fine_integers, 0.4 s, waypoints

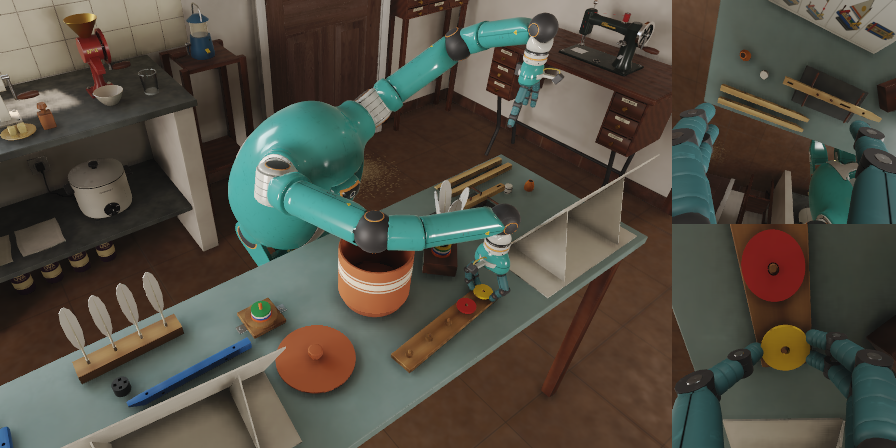R 629 -72 32, 0 0 -100, -96 29 0, 40, tips 0 -28 145, 12 28 146, -12 28 146. L 505 352 318, -1 0 -100, 0 -100 0, 126, tips 0 75 145, 12 -74 147, -12 -74 147. Base. Camera 837 -1033 1007, -44 63 -64, 82 58 0
62949,-7196,3207,18642,-25265,-40,3978,0,-2845,14519,1151,2840,14637,-1151,2847,14636,50483,35205,31772,-31378,-22,105,12610,0,7514,14545,1151,-7406,14654,-1152,-7407,14654,0,0,0

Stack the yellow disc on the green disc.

63141,-7317,6218,18643,-25262,-42,2480,0,-1848,14303,1152,2042,14463,-1152,2053,14464,50482,35206,31774,-31378,-21,105,12610,0,7514,14545,1151,-7406,14654,-1152,-7406,14654,-13,16,-2
